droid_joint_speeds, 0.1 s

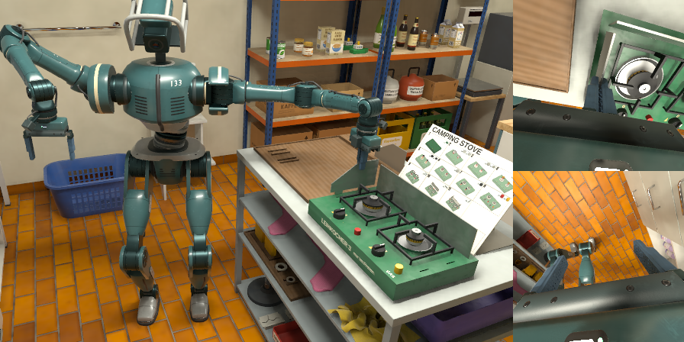R joints -23 131 23 115 -58 71 -144, 389 -304 1036, 0 0 -100, 0 -100 0, 110. L joints 91 85 -80 56 84 -99 80, 347 700 989, 0 0 -100, 94 33 0, 3. Torso joints 375. Base. Camera 1717 213 1662, -89 8 -45, 7 100 4

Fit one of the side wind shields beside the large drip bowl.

[0.01, -0.01, -0.01, 0.01, -0.01, 0.00, 0.00, 0.00, -0.01, -0.07, 0.00, -0.13, -0.02, 0.02, -0.07, 1.00, 0.000, 0.000, 0.000, 0.00]
